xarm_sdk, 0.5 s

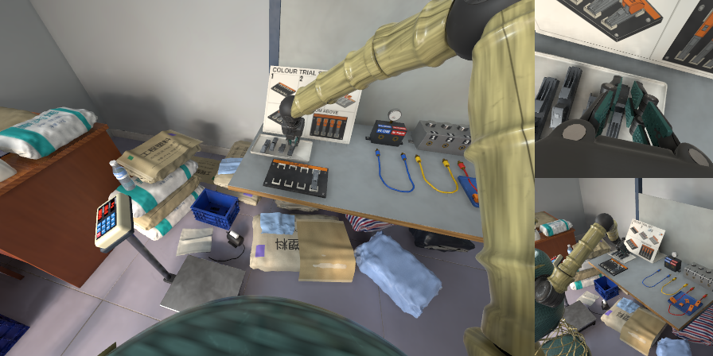R 896 77 42, 52 -4 -85, -9 -100 -1, 18. Head 13 45. Camera 130 18 546, 69 16 -70, 23 -97 0
arm.set_servo_cartesian([896.0, 77.0, 41.6, -179.5, -31.5, -5.2])
arm.set_gripper_position(138)
head.move(13.3, 44.6)

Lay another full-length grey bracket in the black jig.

arm.set_servo_cartesian([895.9, 76.2, 48.3, -179.4, -31.6, -5.2])
arm.set_gripper_position(2)
